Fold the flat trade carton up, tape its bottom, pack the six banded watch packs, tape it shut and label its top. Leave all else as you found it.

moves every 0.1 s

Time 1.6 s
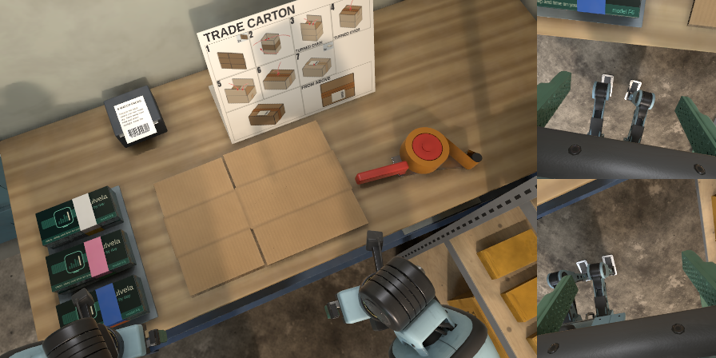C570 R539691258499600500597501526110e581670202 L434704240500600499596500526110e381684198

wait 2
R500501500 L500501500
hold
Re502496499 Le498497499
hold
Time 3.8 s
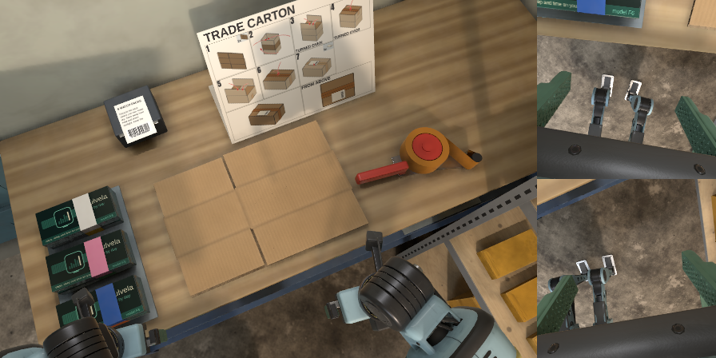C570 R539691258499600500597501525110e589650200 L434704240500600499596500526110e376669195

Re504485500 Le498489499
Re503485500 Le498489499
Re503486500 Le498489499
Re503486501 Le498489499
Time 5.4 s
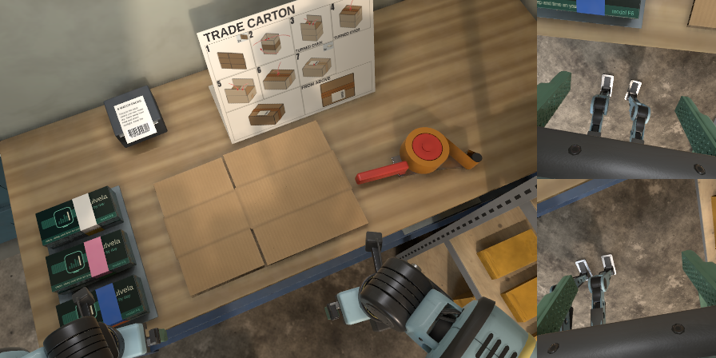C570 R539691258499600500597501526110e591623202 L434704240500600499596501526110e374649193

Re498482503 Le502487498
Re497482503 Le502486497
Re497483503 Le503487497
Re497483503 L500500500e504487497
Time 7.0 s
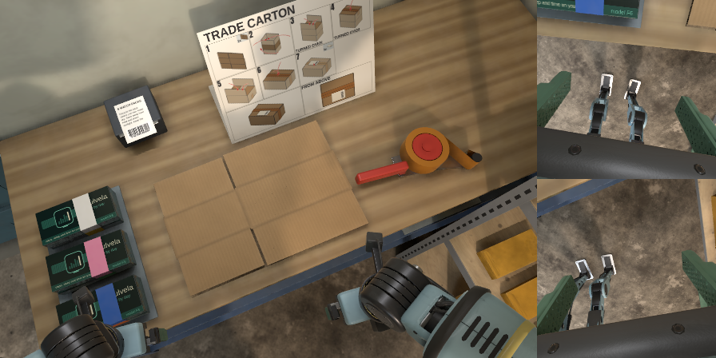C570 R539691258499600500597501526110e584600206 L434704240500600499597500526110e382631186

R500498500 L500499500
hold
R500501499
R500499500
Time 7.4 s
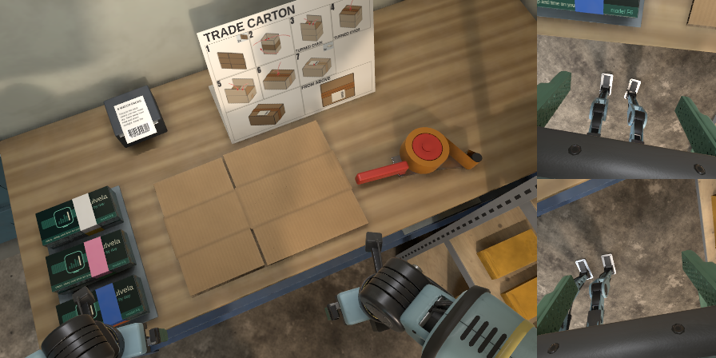C570 R539691258499600500597501526110e583600206 L434704240500600499597500526110e383631186

hold
hold
hold
R501499500
R503498501
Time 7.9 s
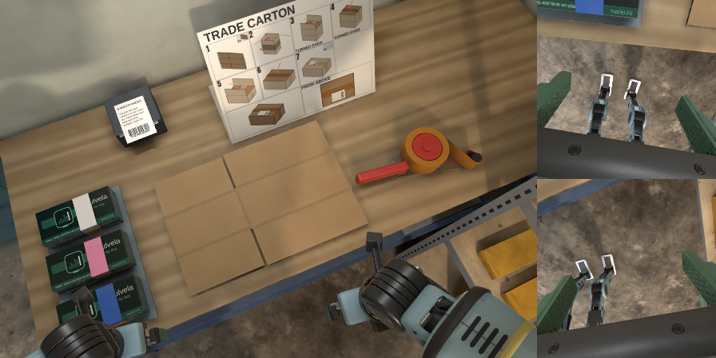C570 R539691258499600500597501526110e584600206 L434704240500600499597500526110e383631186

R506496501
R510494501501501500500
R514493501e508495491
R517492501501502500500e507494491
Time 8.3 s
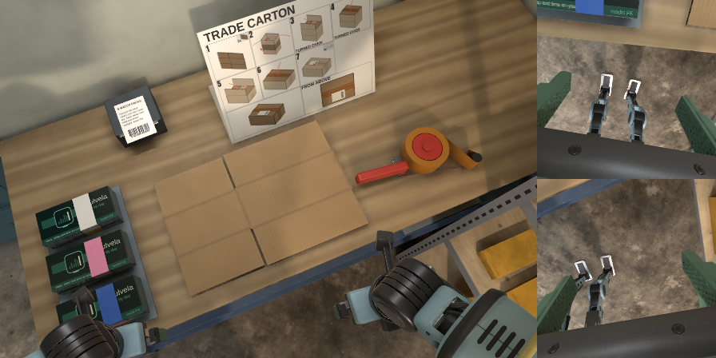C570 R544689258499600501597501525110e586599204 L434704240500600499597500526110e383631186

R520490501501502500500e510495490
R524491501501502500500e514498488
R526490500502502500500e516498484 Le501499500
R528489498502502501500e518499482
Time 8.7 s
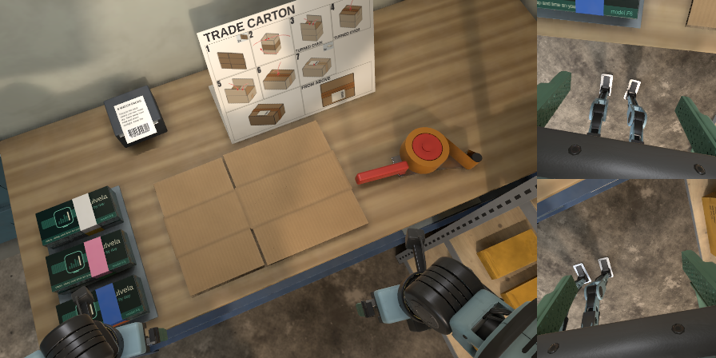C570 R554685258499600503598501522110e592598198 L434703240500600499597500526110e383630185

R530490495501502501500e518499481
R531490494500503502500e519500479
R530490494501502503500e519502479
R530496491500502503500
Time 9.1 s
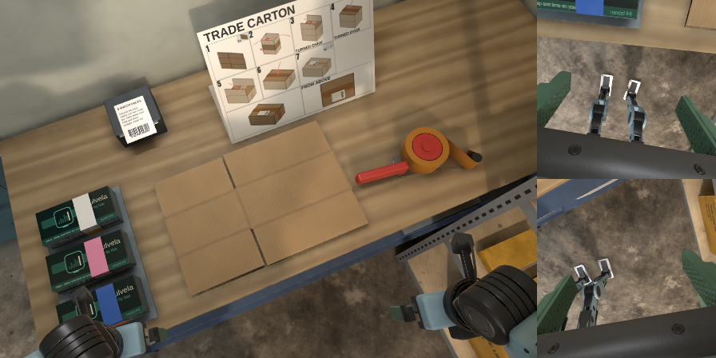C570 R567681256495600504598504519110e601598189 L434704240500600499597500526110e383630186

R528496489500501504500
R525499488500500505500e520512479
R522503486499500505500e518512479
R518505486499499506500e518517480
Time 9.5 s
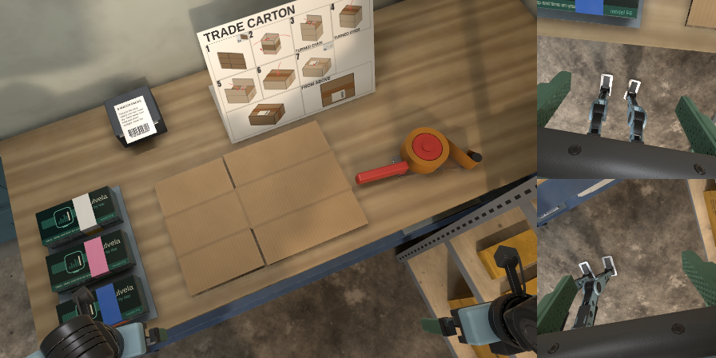C570 R578681251488599504598511518110e610604179 L434704240500600499597500526110e383630186

R514508485499498508500
R508510486499496509500
R503512487499495509500e514525486
R497514488499494509500e512529490
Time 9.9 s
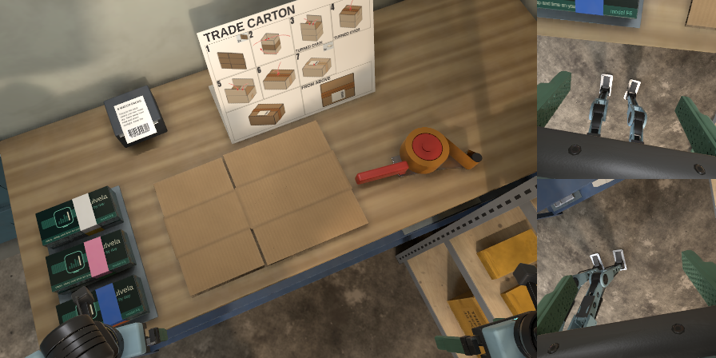C570 R582685245475597502594524523110e617615172 L434703240500600499597500526110e383630186

R491515489499492510500e510532493
R485516490499490510500e507532496
R480515493500489510500e503533500
R477517496501487510500e501533506
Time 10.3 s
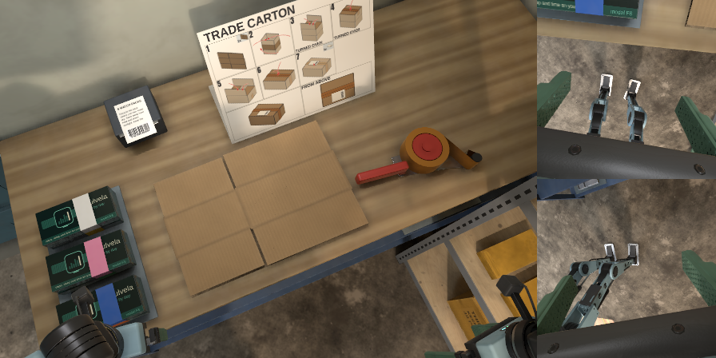C570 R576692241460592497585538536110e621629170 L434704240500600499597500526110e383630186

R478519502503486508500
R479523508505484506500e494536513
R477525512506482505500e491535519
R472522515508481504500e487531524
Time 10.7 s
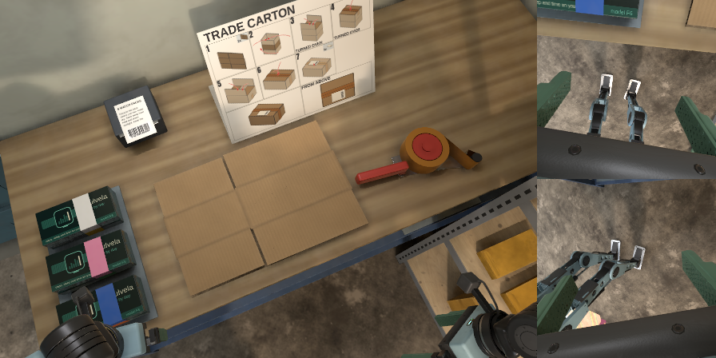C570 R566701243452588492570543558110e618644176 L434703240500600499597500526110e383630186

R469521514507481502500e485527524
R467515516508480501500e483521525
R465513516508480500500e480518528
R465510515508480499500e479513528
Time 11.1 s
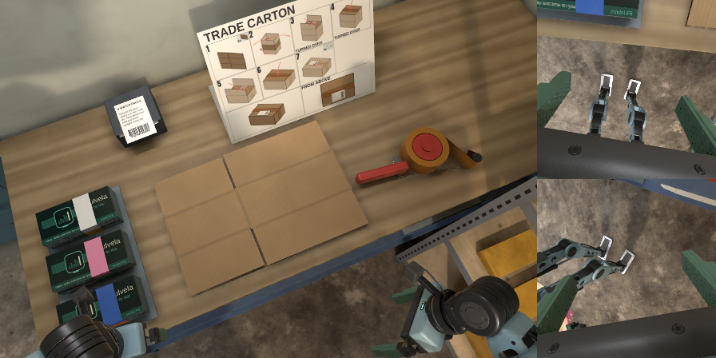C570 R552708250454588488547536580110e611654187 L434704240500600499597500526110e383630186

R465506515509480499500e478508527
R466503515509480498500e477505527
R468501515509480497500e477502526
R470499514508481496500e477499525
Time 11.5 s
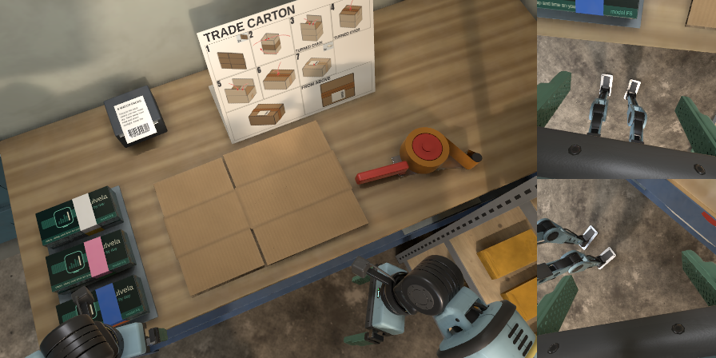C570 R537710256460591486521523595110e601657199 L434704240500600499597500526110e383630186

R473496514508482496500e478496522
R475495513508484496500e479494520
R478494511508485496500e481493518
R480493511507486495500e482492516
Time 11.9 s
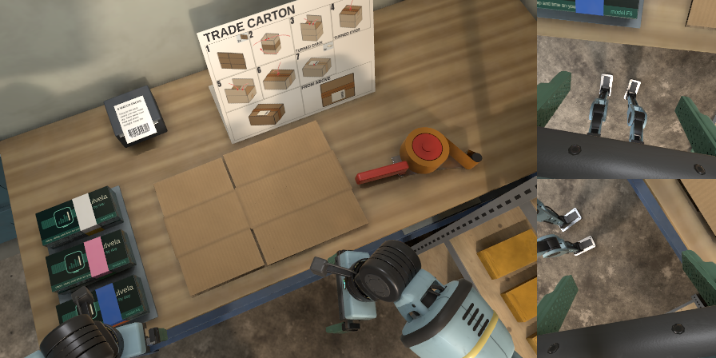C570 R527709261468594488500513599110e591654208 L434703240500600499597500526110e383630186

R483493510506488495500e483492514
R486493509506490496500e486492511
R488494508505491497500e488492509
R490495506504492497500e490493508
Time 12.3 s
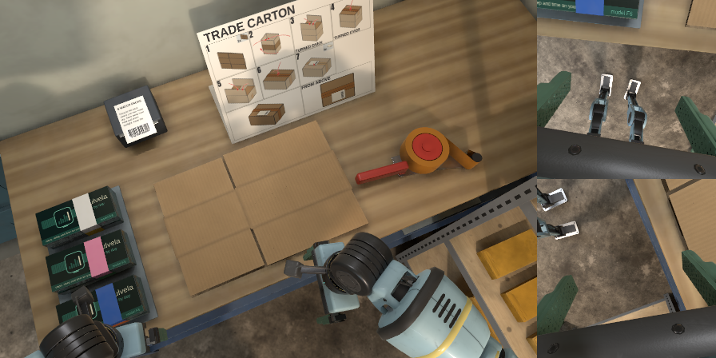C570 R519705266477597492481503598110e585651214 L434703240500600499597500526110e383630186

R493496505503494497500e492495506
R495497504503496498500e494496504
R497497502502498499500
R499499500
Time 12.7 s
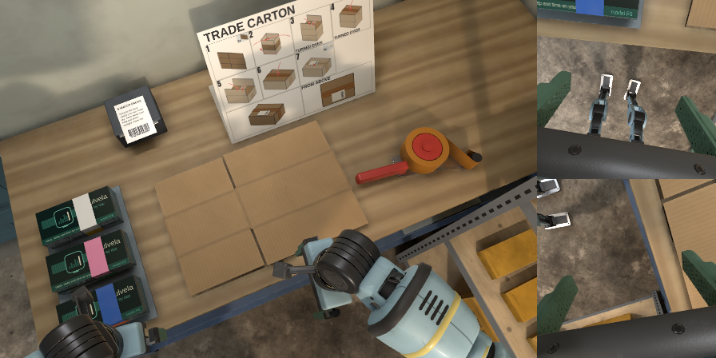C570 R517704268481598495474500597110e582649215 L434703240500600499597500526110e383630186

hold
hold
hold
B501499500
B503496501
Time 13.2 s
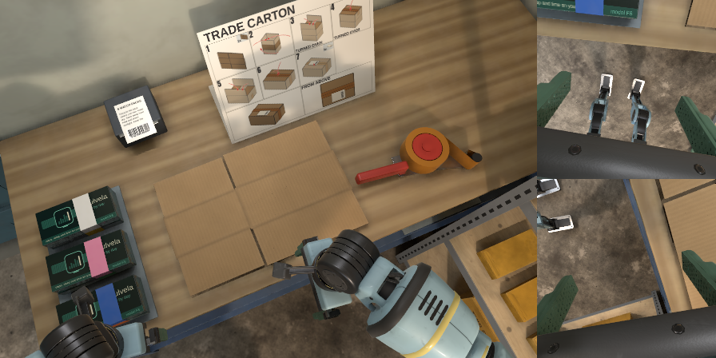C570 R517704268481598495474500597110e582649216 L434704240500600499597500526110e383630186

B506491501
B509486502
B513481503
B516477504
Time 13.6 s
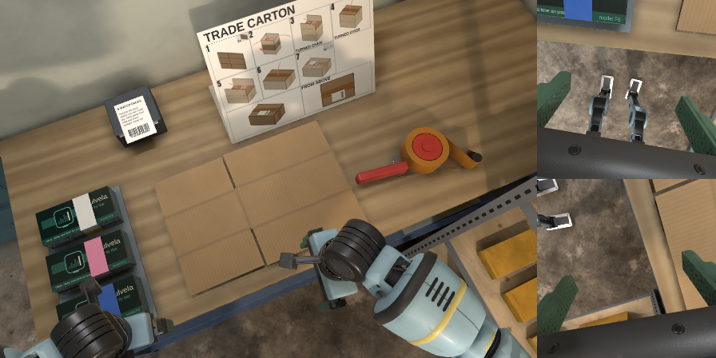C570 R520704273481598495474500597110e586649221 L438703245500600499596500527110e387630190

B519473504
B521469505
B522467505
B523465505
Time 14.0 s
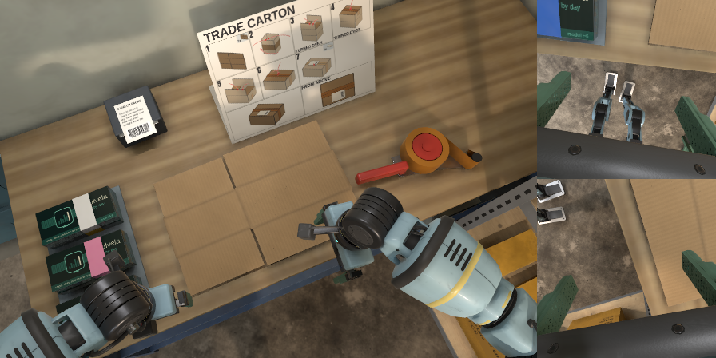C570 R529704286481598495472500596110e595649235 L447704257500600499596500528110e397630201

B524464505
B525464506
B525464506
B524465506
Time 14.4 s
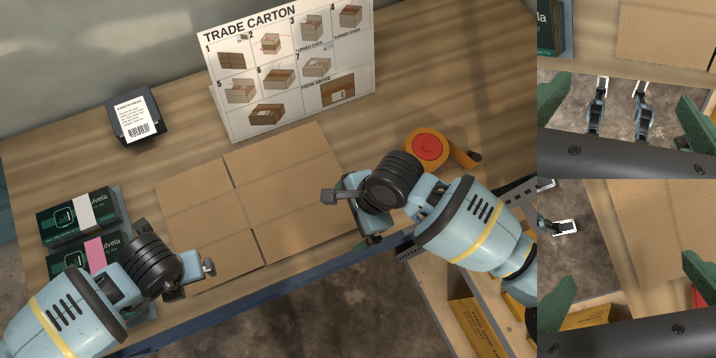C570 R538704301481598494471500596110e605649251 L457704271500600499595500530110e408630214

B522467505
B520470504
B518474504
B516477504
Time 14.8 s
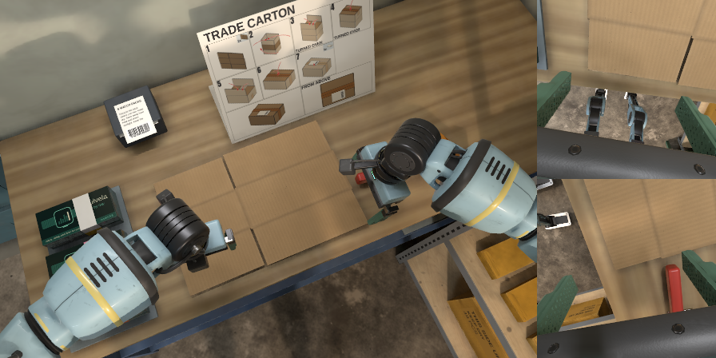C570 R547704314481598494469500595110e614649265 L466704283500600499595500531110e417630225

B513481503
B510486502
B506492501
B502497501
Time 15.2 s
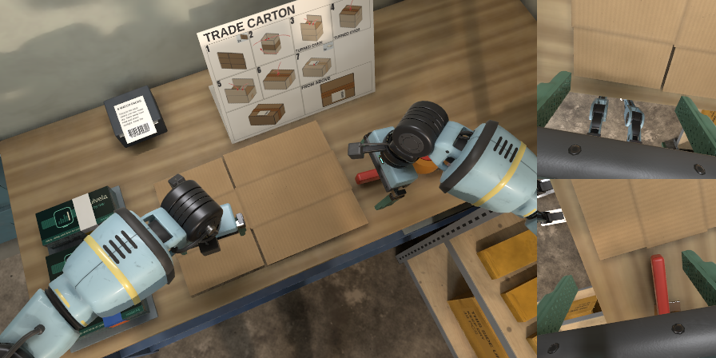C570 R550704321481598494469500595110e618649272 L469704289500600499595500532110e422630231

hold
hold
hold
hold
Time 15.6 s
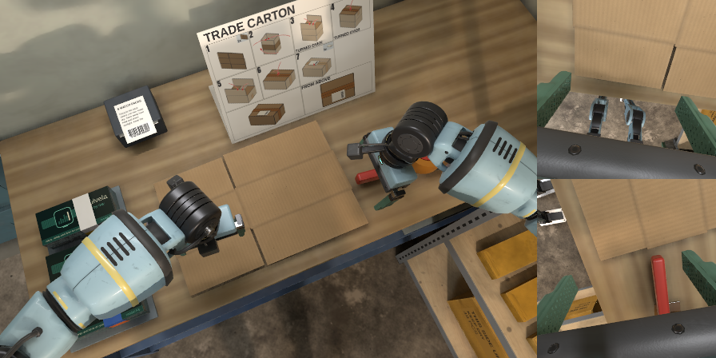C570 R550704320481598494469500595110e618649272 L469703288500600499595500532110e421630231

hold
hold
R499501501498503503460 L500501500498484488460
R498503503495505506460 L500503501495468475460
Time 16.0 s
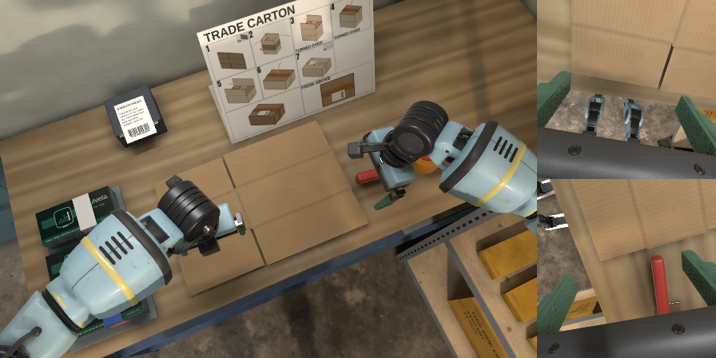C570 R550704321479598493470500595103e618649272 L470704288507600499591494540109e419632230

R498505504494506508460 L497504502493462471460
R497504504495506508460 L497502503491463472460
R498503504495506508460 L498501503489464473460
R498504504495506508460 L498501503488465474460
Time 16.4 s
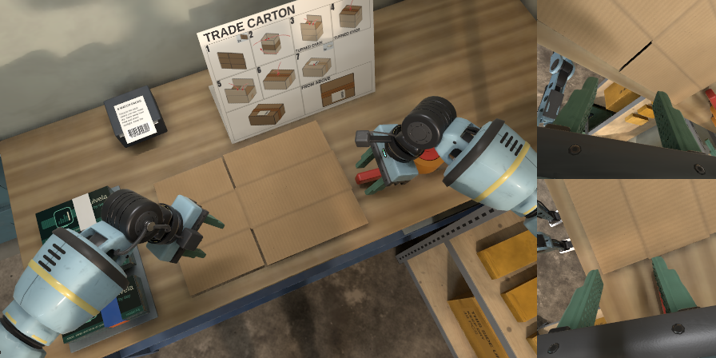C570 R549706323467594487479506597045e618652272 L469705289548588502547473584051e408643221

R498504504495506508460 L497501504487466475460e481520479
R498504504496506508469 L496500504485467475463
R498503505496506508500 L495500504484468475500
R498503505496506508500 L494500504483469475500
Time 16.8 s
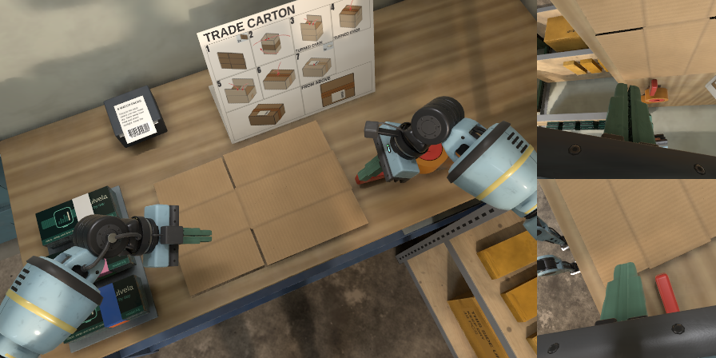C570 R548707324456589485485510598000e619655271 L467705291570570514497483599001e400652212

R497504504496506508500 L494500504483471474500
R498504504496506508500 L494501505482472474500
R498503505496506508500 L493501505481473474500
R498502505496506508500 L492500505482474474500
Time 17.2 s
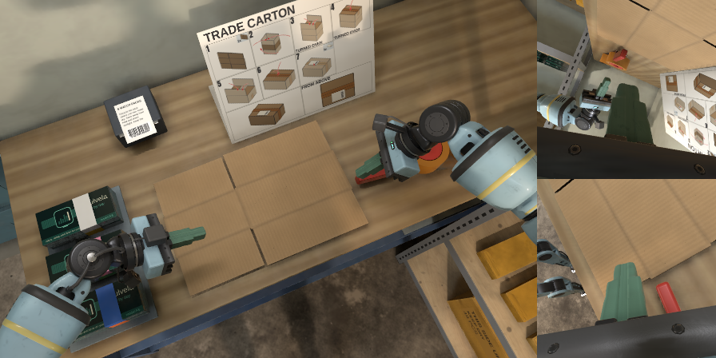C570 R547708327443581484494515599000e619658270 L464706293583543535451525584000e396661203

R498503504496506508500 L491501505483475475500
R498503505497506509500 L491502505484475476500
R498504505497505509500 L490502505487476479500
R498504505497505508500 L489503505489476482500
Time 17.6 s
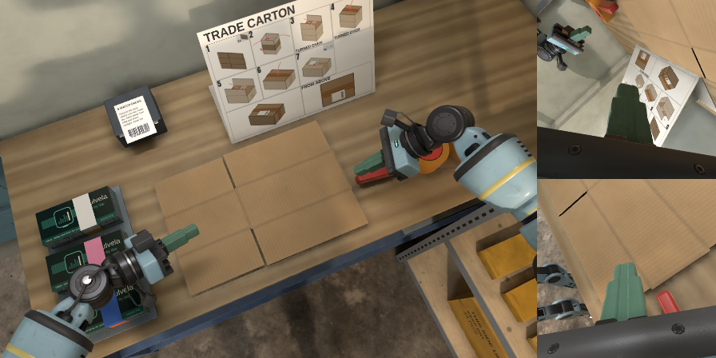C570 R546710329432572485500520598000e619662269 L460706295577526558440561552000e394669193

R498503506498505508500 L489503506492477487500
R499503505499505508500 L489504505495478493500
R499503505500504507500 L488505504497480498500
R500503506502502505500 L488506504498481501500
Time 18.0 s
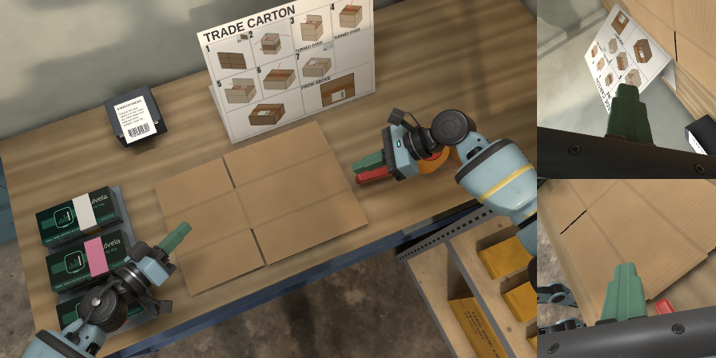C570 R545711331423563489504522597000e619665267 L455708297557523579436573525000e393673187

R499504506504499502500 L488505504498481502500
R499505505505497500500 L488506503497481502500e501504497
R500505505506495497500 L487506503495480499500e502504500
R501505505507495495500 L488506503492480494500e503503503
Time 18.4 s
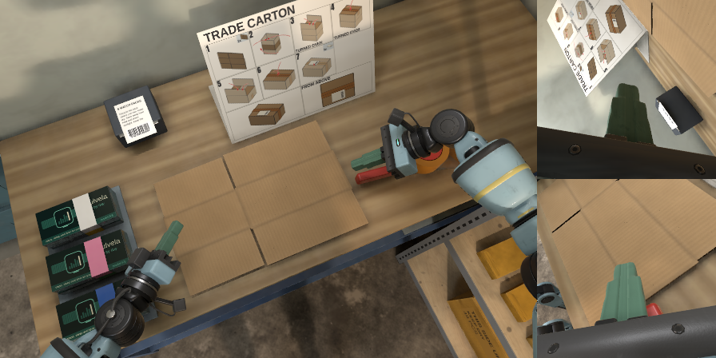C570 R545713334423563490500515599000e617666268 L450711299532528591431572502000e393674186

R502506505506495494500 L488506502490480490500
R502506505505494493500 L489507501488481488500
R501506504505494492500 L489507501487482486500
R501506505505495492500 L490507501486483486500
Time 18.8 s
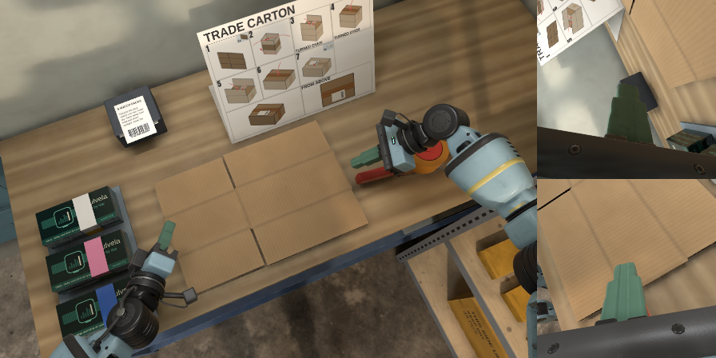C570 R546716336431572490493507600000e613665270 L445713299511540591449581470000e395675188

R501505505505494492500e492492507 L490508500485483487500
R502506504505494491500e491491507 L490508500485484487500
R503505505505494491500 L491508500485485489500
R502505505504494491500 L490507499484486491500
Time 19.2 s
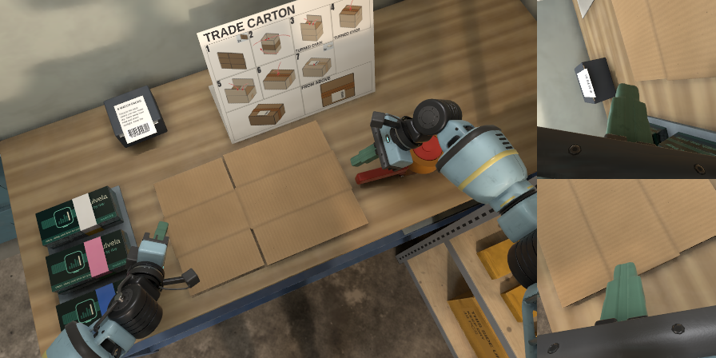C570 R547718338441580490485501599000e609661273 L440716299499559581475578443000e396672193

R502508505503495491500 L491509498482487492500
R502505506504495491500 L491508499482487493500
R502504505504494491500 L491507498481487494500
R502506505503494490500 L492508497480488494500
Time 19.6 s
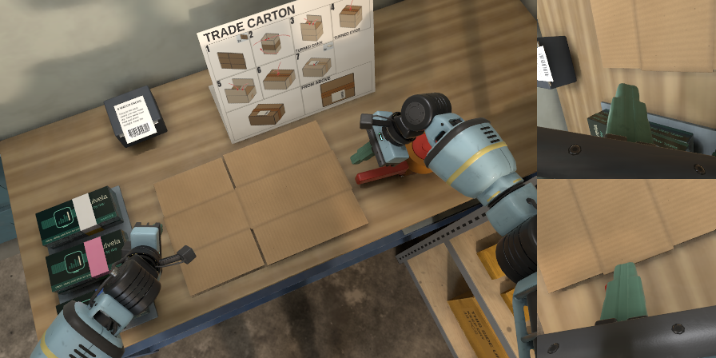C570 R547720340452587490478498597000e604660275 L437720299493576564494564423000e399669201

R502505505503494490500 L492507497480488494500
R502505505503495490500 L492507496479488494500
R503505505503495490500 L493507496478488492500
R503505505503495490500 L493506496477487491500
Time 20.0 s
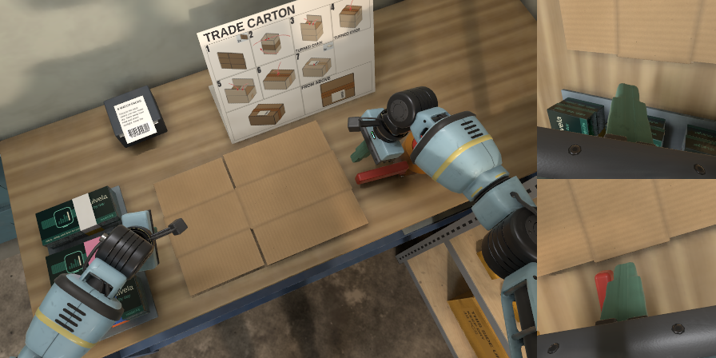C570 R548723342468594491468498595000e597658277 L433723297493595532518533407000e404666210

R503505505502495490500 L494506496477486488500
R502504505502495490500 L495505496478486487500
R501503503501497493500 L497503497486491491500
L500500499
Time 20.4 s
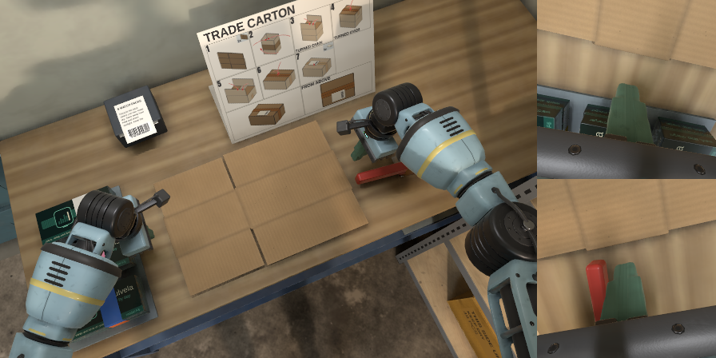C570 R549725344482598492462500592000e590657279 L431726295506600502537500407000e412664219

L500500499500499500500
hold
R501503500 L500504499
R503517497 L505524493
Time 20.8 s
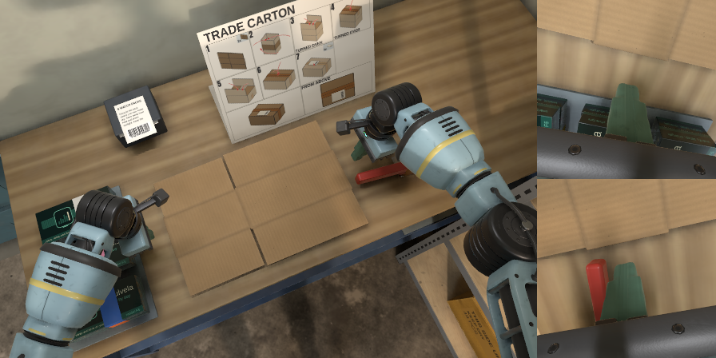C570 R549725344482598492462500592000e590657279 L431726295506600502538500408000e412665218

R506531493 L509545487
R505533494 L508544490
R502524499 L503527497
R500516500 L500517500
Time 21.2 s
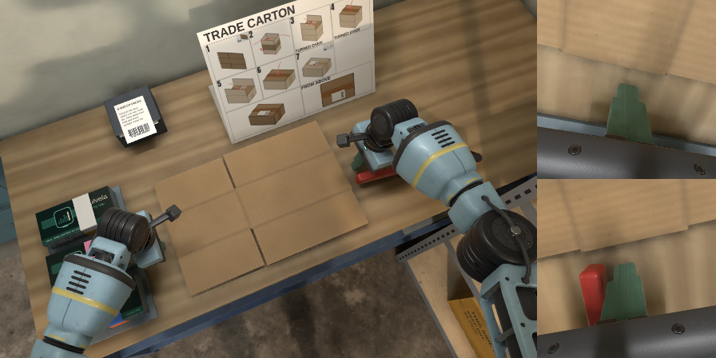C570 R551737342482598492462500592000e588663277 L434742291506600502538500408000e414672216

R500513499 L499514500
R500509500 L500509500
R500508500 L500508500
L500509500
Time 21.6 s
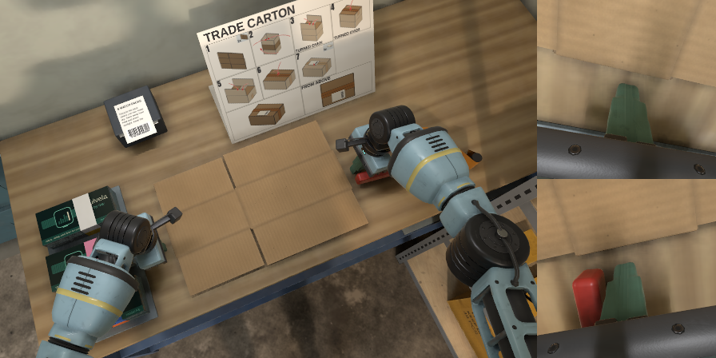C570 R551742342482598492462500593000e585665276 L434745291505600503538500408000e416674216

hold
R499501502
hold
hold
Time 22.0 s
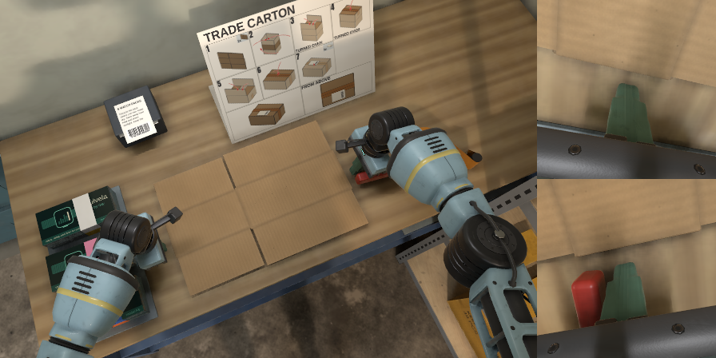C570 R551742342482598492462500593000e584665276 L434745291505600502538500408000e416674216

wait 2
R499502502
R499504502
R499505502
hold
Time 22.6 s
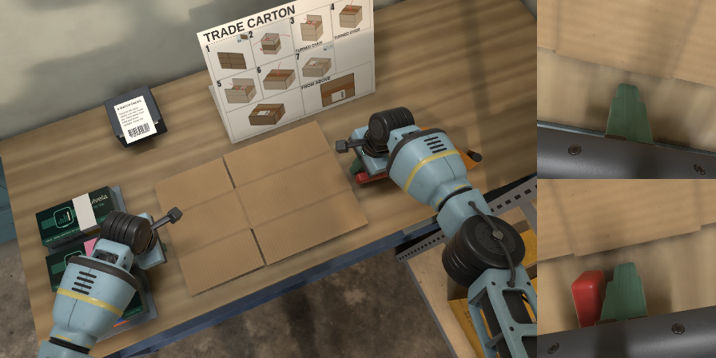C570 R551742342482598492462500593000e584665276 L434745291505600503538500408000e416674217

hold
R493503502 L503506502e500499502
R488501501 L506503504
R482501499 L509502506
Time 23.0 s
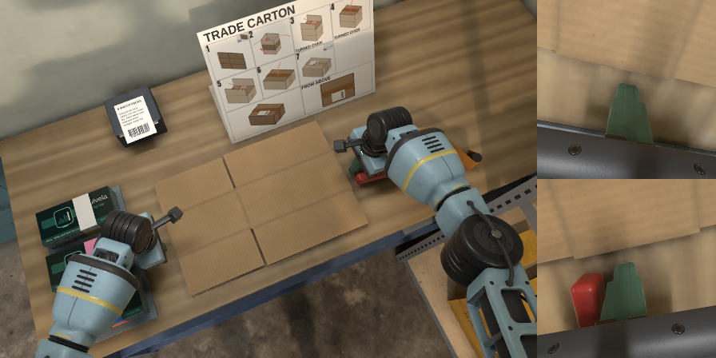C570 R550742342483598492462501593000e583665277 L434745291504600502539500408000e416673217

R482501497 L511502507
R484501495 L510502505
R488500495500500501500 L509502504
R488498495499500504500
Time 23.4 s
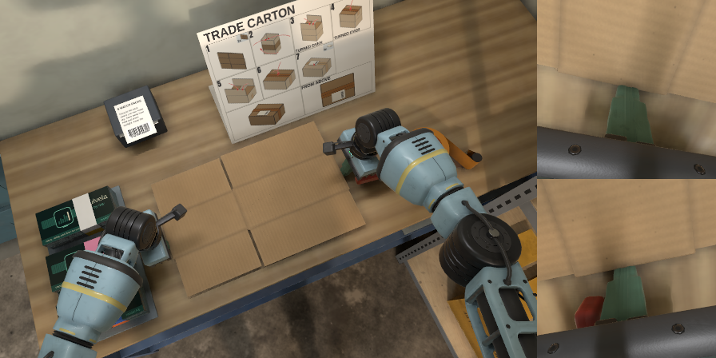C570 R545742340483598493463500593000e583666277 L435745293504600502539500408000e417673218

R486495495498499506500e501496501
R485490495497499508500
R485485496496499509500
R486482495496499509500
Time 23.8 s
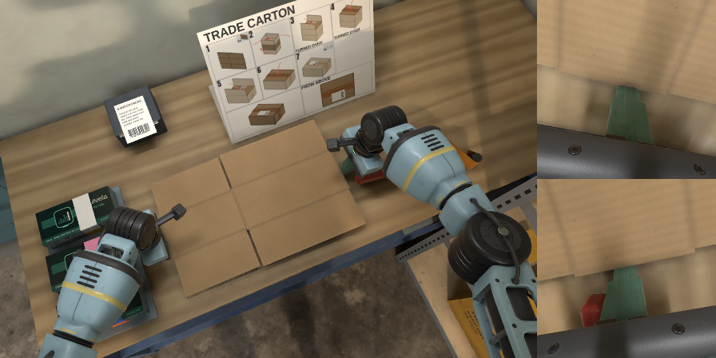C570 R544738340476597490463500593000e586664277 L435745293503600502539500408000e417672218

R485479495496499509500
R485476495495499512500
R484474494494499516500
R483476494493499517500
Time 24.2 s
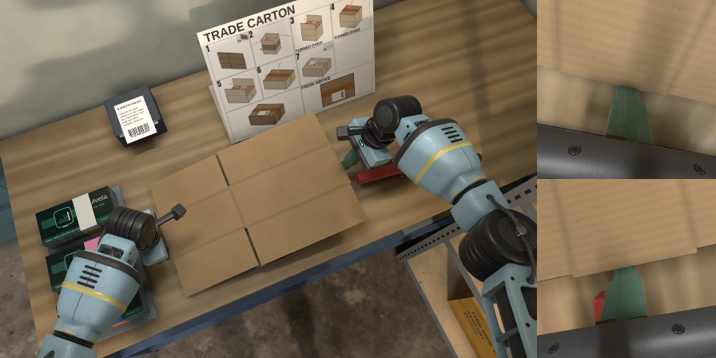C570 R542728339462591485463500593000e591661277 L435745293503600502539500408000e417672218

R481478493493499517500
R481481493493499516500
R483484493494500515500
R482487492494500514500
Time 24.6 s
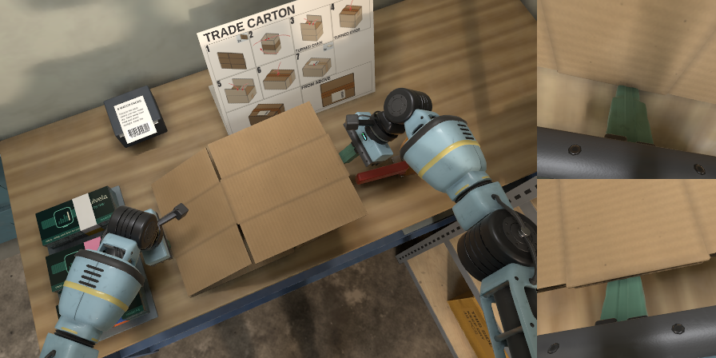C570 R535719337443579477462500593000e590662277 L436745293504600502538500408000e418673219

R483490493494500513500
R488494496497500508500
hold
hold
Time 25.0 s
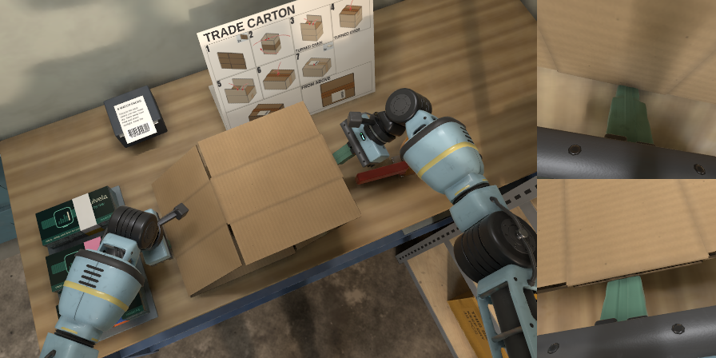C570 R531716335434570473462500593000e589663277 L436745293504600502538500408000e418673219

hold
L489488492498496518540
L476475484498492536540
L486472478504495540540
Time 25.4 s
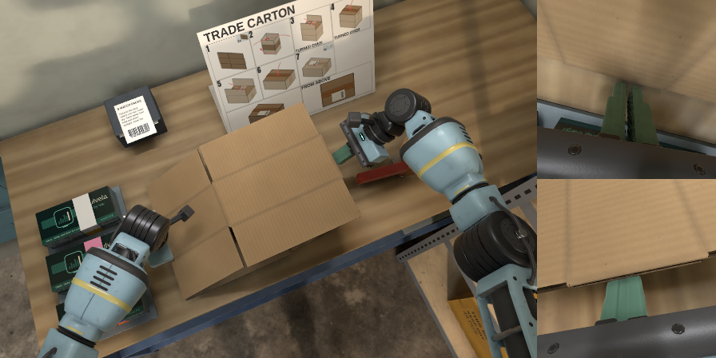C570 R531716335434570473462500593000e589663277 L431739290478598500542509410012e416669220

L505479473508500537540
L518483471516503531540
L525483472524504524529
L529485471531505513500
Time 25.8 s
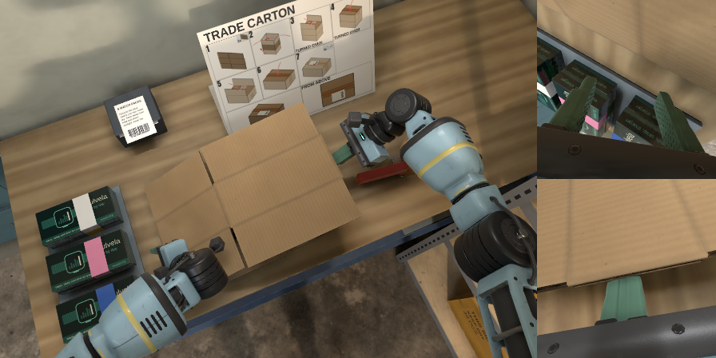C570 R531716335434570473462500593000e589663277 L436732280441579517530541414062e415670218

L533484472536506504500
L536486475539505494500e493514485
L540489481540505486500
L545494490539505482500
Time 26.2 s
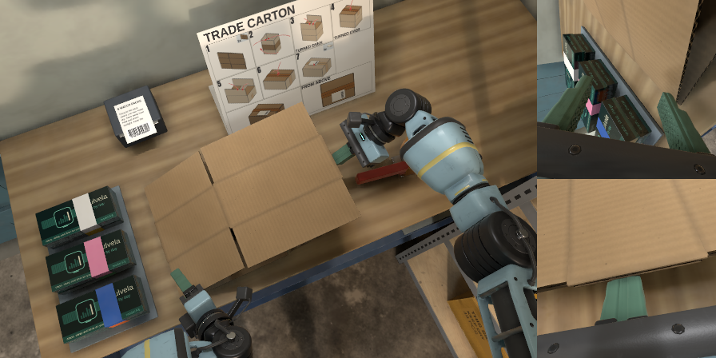C570 R531716335434570473462500593000e590663277 L453725268445554564526584452070e412676211

L549498499538506480500
L552500505537509480500e521525497
L552501507535512481500e524521500
L536500505523510487500
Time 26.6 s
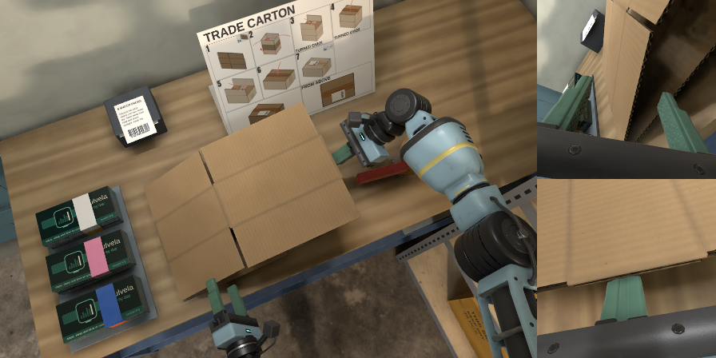C570 R531716335434570473462500593000e590663277 L475725270467523592549587495070e421687209

L515500501509505495500
hold
hold
hold
